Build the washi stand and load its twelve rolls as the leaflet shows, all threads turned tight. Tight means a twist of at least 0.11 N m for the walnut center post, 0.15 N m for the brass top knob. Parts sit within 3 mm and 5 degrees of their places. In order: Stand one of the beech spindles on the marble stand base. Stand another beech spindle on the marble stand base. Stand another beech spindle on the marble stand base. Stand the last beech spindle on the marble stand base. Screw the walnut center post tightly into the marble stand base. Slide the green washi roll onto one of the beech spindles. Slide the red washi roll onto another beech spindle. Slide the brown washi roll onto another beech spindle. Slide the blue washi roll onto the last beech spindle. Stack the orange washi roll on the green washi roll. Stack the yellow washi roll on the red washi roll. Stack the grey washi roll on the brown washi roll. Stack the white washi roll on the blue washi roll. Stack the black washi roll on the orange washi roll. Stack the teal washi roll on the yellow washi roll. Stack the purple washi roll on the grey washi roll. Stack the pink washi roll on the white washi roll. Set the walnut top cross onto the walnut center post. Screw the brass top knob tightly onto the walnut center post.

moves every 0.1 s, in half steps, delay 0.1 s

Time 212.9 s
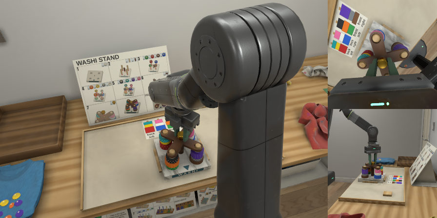C542 R510649380500600500576500436029e522529312

hold
R500500500500526500500
R500500500500574500500
R500500500502608499500
R499500498500618500500
R500500500500618500500
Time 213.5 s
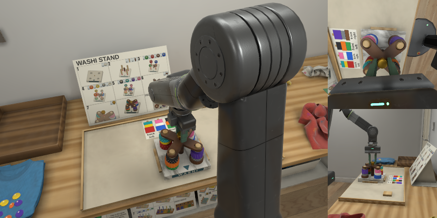C542 R510649380500600500517500402029e522529312

R500500500500620500500
R499500498500620500500
R499500498500620500500
R500500500500618500500
R500500500500618500500
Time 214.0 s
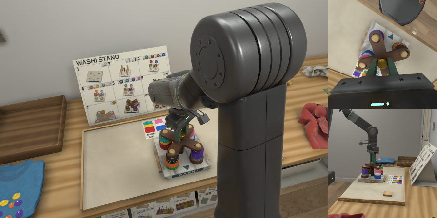C542 R510649380500600500419500441029e522529312

R500500500500620500500
R500500500500620500500
R500500500500620500500
R499500498500620500500
R499500498500620500500
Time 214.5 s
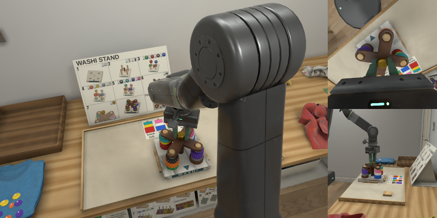C542 R510649380500600500412500548029e522529312

R500500500501618502500
R500500500501618502500
R500500500500620500500
R500500500500620500500
R499500498502620499500
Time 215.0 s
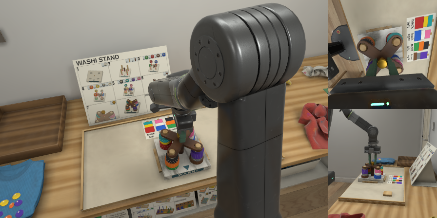C542 R510649380500600500504500600029e522529312

R499500498502620499500
R500500500500620500500
R500500500500592500500
R500500500502544499500
hold
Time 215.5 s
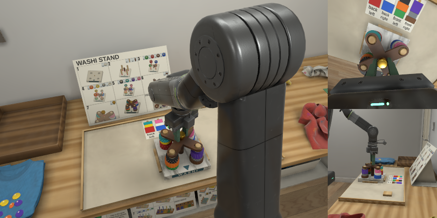C542 R510649380500600500579500561029e522529312

hold
R500500500500500500510
hold
hold
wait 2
R501498498
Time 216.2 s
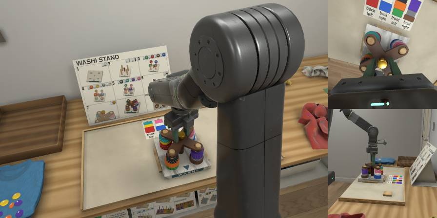C542 R509649380500600500579500561039e522529312

R501498498502492499500
R501498498500452500500
R501498498500408500500
R501500498500388500500
R499500498500384500500
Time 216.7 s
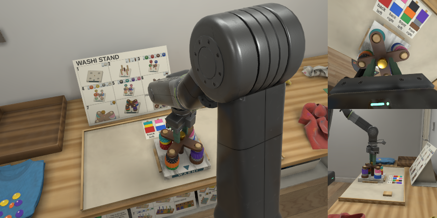C542 R510649380500600500544500590039e522529312

R499498498500384500500
R500498500500384500500
R502498499500384500500
R501500498500384500500
R501500498500384500500
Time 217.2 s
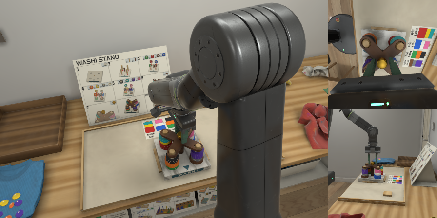C542 R510649380500600500441500581039e522529312

R499498498500384500500
R500498500500386500500
R501498498500386500500
R501500498500384500500
R501500498500384500500
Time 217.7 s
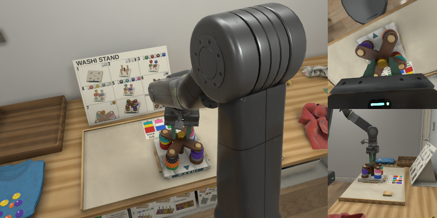C542 R510649380500600500401500485039e522529312

R500500500500384500500
R500498500500384500500
R501498498500384500500
R501498498502384499500
R499498498502384499500
